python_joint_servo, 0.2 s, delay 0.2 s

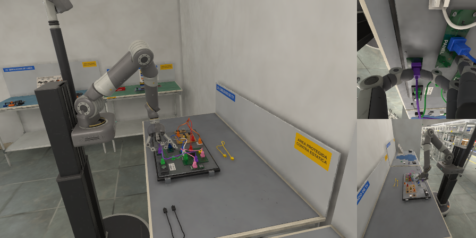R joints 19 47 42 135 -97 57 81, 404 38 62, 3 -32 -95, 100 -8 6, 9, tips 0 -17 156, 30 97 176, 0 15 160, -30 108 170. Torso joints 881. Base. Camera 302 -1188 739, 18 92 -36, 98 -21 -6
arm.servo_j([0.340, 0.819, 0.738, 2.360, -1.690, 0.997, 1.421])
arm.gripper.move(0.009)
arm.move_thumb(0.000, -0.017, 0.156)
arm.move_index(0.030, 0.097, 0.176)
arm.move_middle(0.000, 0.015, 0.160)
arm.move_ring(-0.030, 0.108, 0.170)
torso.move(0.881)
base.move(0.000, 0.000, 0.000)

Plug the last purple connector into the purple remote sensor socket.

arm.servo_j([0.339, 0.818, 0.737, 2.363, -1.692, 0.996, 1.425])
arm.gripper.move(0.015)
arm.move_thumb(0.000, -0.022, 0.157)
arm.move_middle(0.000, 0.018, 0.160)
arm.move_ring(-0.030, 0.109, 0.170)
